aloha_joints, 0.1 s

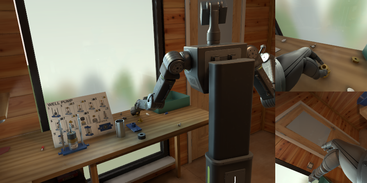R joints -12 24 58 131 78 -56 77, 400 -434 461, 75 65 12, 66 -74 -16, 81, tips 13 -10 103, 18 89 104, 3 90 105, -11 90 102, -24 88 86. L joints 28 13 -3 48 -5 -25 76, 666 329 27, 54 -35 -76, -55 -84 0, 8, tips 13 -24 104, 13 -53 105, 5 -36 62, -8 -34 55, -17 -33 50. Torso joints 893. Base. Camera -973 601 656, 95 -17 -26, -20 -98 -8
[0.483, 0.223, -0.045, 0.841, -0.081, -0.442, 1.334, 0.10, 0.013, -0.024, 0.104, 0.013, -0.053, 0.105, 0.005, -0.036, 0.062, -0.008, -0.034, 0.055, -0.017, -0.033, 0.050, -0.216, 0.427, 1.014, 2.292, 1.353, -0.985, 1.339, 1.00, 0.013, -0.010, 0.103, 0.018, 0.089, 0.104, 0.003, 0.090, 0.105, -0.011, 0.090, 0.102, -0.024, 0.088, 0.086, 0.893, 0.000, 0.000, 0.000]

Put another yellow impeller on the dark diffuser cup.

[0.483, 0.223, -0.045, 0.841, -0.081, -0.442, 1.334, 0.06, 0.013, -0.026, 0.104, 0.013, -0.051, 0.106, 0.005, -0.036, 0.063, -0.008, -0.034, 0.056, -0.017, -0.032, 0.050, -0.216, 0.427, 1.014, 2.292, 1.353, -0.985, 1.339, 1.00, 0.013, -0.010, 0.103, 0.018, 0.089, 0.104, 0.003, 0.090, 0.105, -0.011, 0.090, 0.102, -0.024, 0.088, 0.086, 0.893, 0.000, 0.000, 0.000]
